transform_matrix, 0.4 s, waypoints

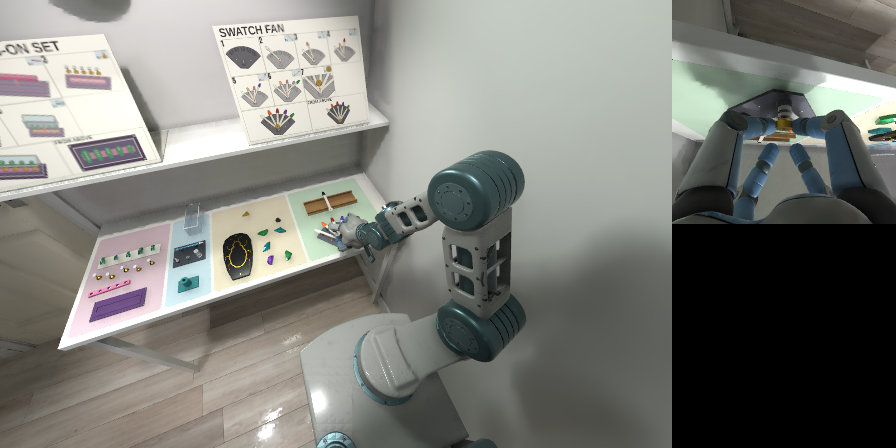R 497 -33 58, 67 22 -71, 26 83 50, 31, tips 0 -26 157, 26 0 156, 0 24 156, -23 0 156. Base. Camera 12 140 726, 61 -19 -77, -30 -95 0
matrix: -0.694 0.258 0.673 0.497 0.518 0.827 0.217 -0.033 -0.500 0.499 -0.707 0.058; gripper: 0.031; thumb: 0.000 -0.026 0.157; index: 0.026 0.000 0.156; middle: 0.000 0.024 0.156; ring: -0.023 0.000 0.156
base: 0.000 0.000 0.000

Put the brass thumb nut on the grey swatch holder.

matrix: -0.693 0.258 0.673 0.496 0.518 0.827 0.216 -0.033 -0.501 0.499 -0.708 0.055; gripper: 0.013; thumb: 0.000 -0.022 0.156; index: 0.020 0.000 0.154; middle: 0.000 0.021 0.155; ring: -0.020 0.000 0.154
